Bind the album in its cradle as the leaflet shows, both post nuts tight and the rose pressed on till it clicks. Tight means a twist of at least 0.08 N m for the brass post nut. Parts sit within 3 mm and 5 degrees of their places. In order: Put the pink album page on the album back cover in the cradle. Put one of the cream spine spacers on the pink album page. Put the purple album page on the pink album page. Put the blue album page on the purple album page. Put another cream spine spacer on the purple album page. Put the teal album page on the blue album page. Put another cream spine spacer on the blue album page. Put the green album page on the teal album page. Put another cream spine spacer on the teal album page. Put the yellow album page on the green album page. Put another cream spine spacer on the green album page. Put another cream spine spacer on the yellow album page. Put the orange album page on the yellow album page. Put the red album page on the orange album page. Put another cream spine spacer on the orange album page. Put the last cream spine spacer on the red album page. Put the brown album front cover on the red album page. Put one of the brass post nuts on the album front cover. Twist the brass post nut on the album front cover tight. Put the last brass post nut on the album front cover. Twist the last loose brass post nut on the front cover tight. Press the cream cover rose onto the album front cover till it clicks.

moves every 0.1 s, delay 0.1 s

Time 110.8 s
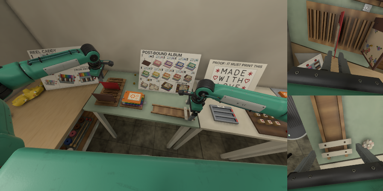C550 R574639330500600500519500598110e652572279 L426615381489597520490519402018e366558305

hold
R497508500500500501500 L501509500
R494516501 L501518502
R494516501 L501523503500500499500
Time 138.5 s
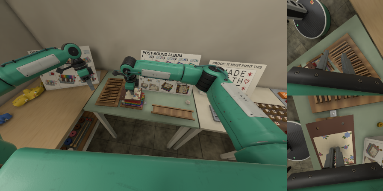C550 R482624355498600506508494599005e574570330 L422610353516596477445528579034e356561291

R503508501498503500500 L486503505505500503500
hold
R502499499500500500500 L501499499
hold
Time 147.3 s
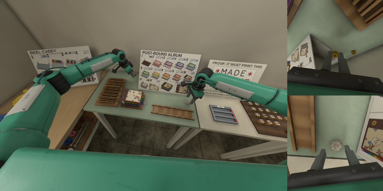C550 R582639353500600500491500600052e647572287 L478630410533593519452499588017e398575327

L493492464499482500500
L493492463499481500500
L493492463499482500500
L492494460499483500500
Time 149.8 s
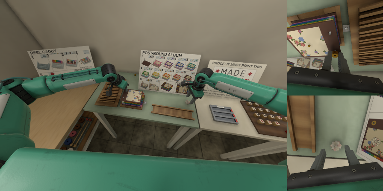C550 R582639354500600500491500600052e647572287 L468628368519593533414500550017e373573311

L500504500
L500505499
L500505499
hold
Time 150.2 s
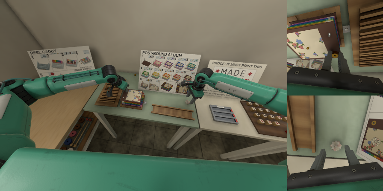C550 R582639354500600500491500600052e647572287 L468630368519593533414500550017e373574311

L500499499
hold
hold
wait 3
L500499499500500500515
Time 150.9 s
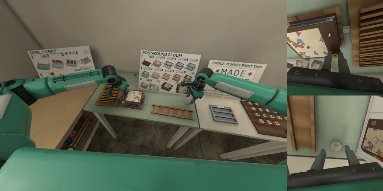C550 R582639354500600500491500600052e647572287 L468630368519593533414500550017e373574311

L500499499500500500511
hold
L499500499496500502500
L499500499490500506500
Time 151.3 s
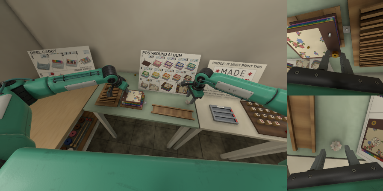C550 R582639354500600500491500600052e647572287 L468630368519593533414500550028e373574311

L500500500486500509500
L501500500485500509500
L500500499486500509500
L499499498486501509500
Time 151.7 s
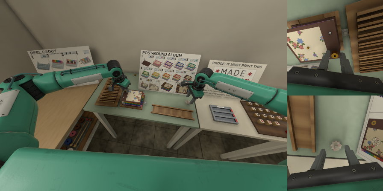C550 R582640354500600500491500600052e647572287 L468631368509599514414500550028e381572317

L500499498490501506500
hold
L499499499
L499498499500499500485
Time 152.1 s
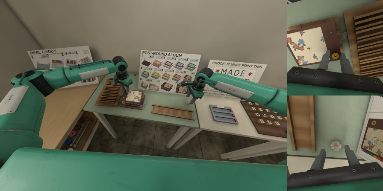C550 R582640354500600500491500600052e647572287 L468631368500600500414500551028e387571322

L499499499
hold
hold
L500500499501501500500
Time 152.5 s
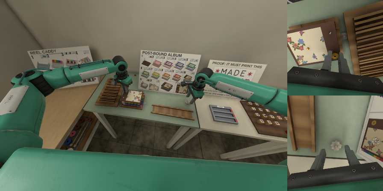C550 R582639354500600500491500600052e647572287 L468631368500600500414500551017e387571322

L500500499501516500500
L500500499500536500500e502495502
L500500499500547500500
L500500499500550500500
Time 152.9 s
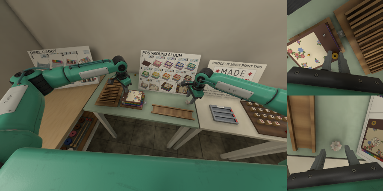C550 R582639354500600500491500600052e647572287 L468631368500600500437500578017e387570322

L500500499500550500500
L500500498500551500500e502495502
L500500498500551500500
L500500498500550500500
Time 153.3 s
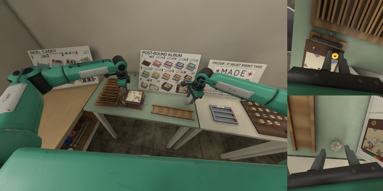C550 R582639354500600500491500600052e647572287 L468630368500600500509500600017e387568322

L500500498501550500500
L500500498501551500500
L500500497500551500500e503497502
L500500497500550501500
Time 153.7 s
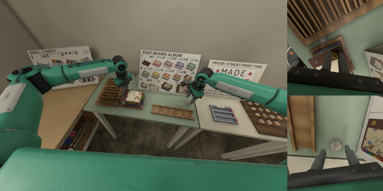C550 R582639353500600500491500600052e647572287 L468630368500600501576499565017e387568322

L500500497500550501500
L500500497499551500500e501497501
L499500497499551500500
L499500497500550500500
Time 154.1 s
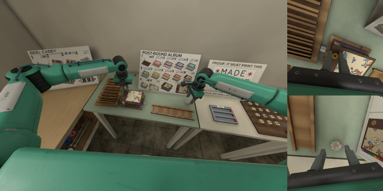C550 R582640353500600500491500600052e647572287 L468631368500600500600500493017e387566322

L498500497500550501500
L498500497500550501500e503497502
L498500497499535501500
L498500497499514500500
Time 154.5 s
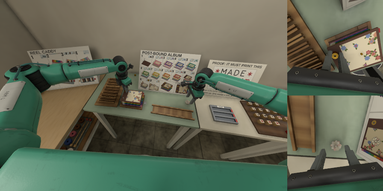C550 R582640353500600500491500600052e647572287 L468631368500600501569500428017e387565322

hold
hold
hold
L499499499500500500500
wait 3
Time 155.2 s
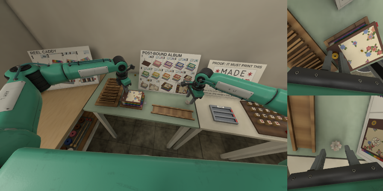C550 R582640353500600500491500600052e647572287 L468631368501600501564500424017e387565322

L499499499500500500500
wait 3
L499499499500500500515
L499499499500500500511
hold
L500499499
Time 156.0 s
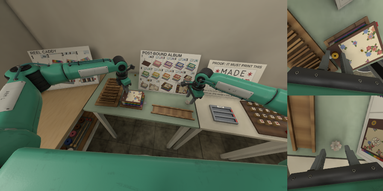C550 R582640354500600500491500600052e647572287 L468631368501600500564500423028e387565323

L500499499500496500500
L499500498500476501500
L498500497500456500500
L498499498500448500500e500502500
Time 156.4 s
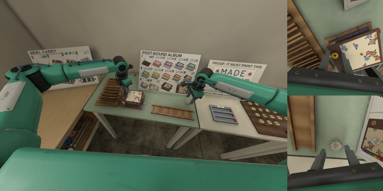C550 R582640354500600500491500600052e647572287 L468631368500600500581500442028e387565323

L499499499500446500500
L500499499500446500500
L500499499500446499500
L499499499500446500500e502501501
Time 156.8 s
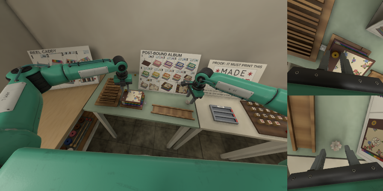C550 R582639354500600500491500600052e647572287 L468630368500600500598500520028e387566322

L499499499500446500500
L500499499500446500500
L500500499500446499500
L500500499500447499500e503504501
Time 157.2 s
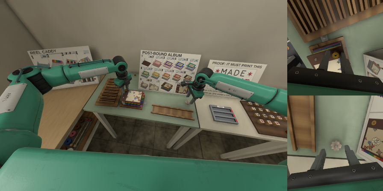C550 R582639354500600500491500600052e647572287 L468631368500600500560500580028e387568322

L499499499499447500500
L500499499499446500500
L500500499500446500500e502503501
L499499499500446500500
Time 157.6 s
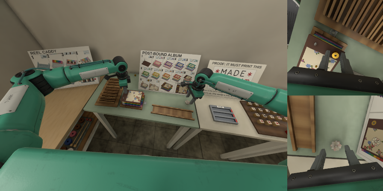C550 R582640354500600500491500600052e647572287 L468631368500600500472500596028e387570322

L499498499500446500500
L499499499500446500500
L500499500500446500500e502502501
L500500499500446499500
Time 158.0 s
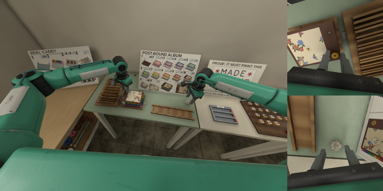C550 R582640354500600500491500600052e647572287 L468631368500600500410500545028e387572322

L500499499500446499500
L499499499500446500500
L499499499500446500500e503504501
L500500499500446500500
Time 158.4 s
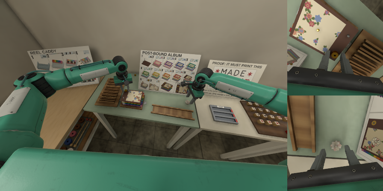C550 R582640354500600500491500600052e647572287 L468631368500600500407500464028e387574321

L500499499500446499500
L500499499500446499500e502506500
L499499499500446500500
L499499499500446500500
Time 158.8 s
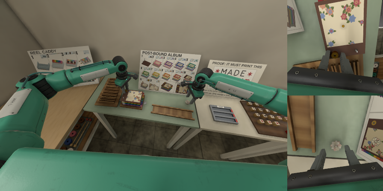C550 R582640354500600500491500600052e647572287 L468631368500600500463500407028e387576321

L499500499500450500500e502505500
L500500499500469500500
hold
hold
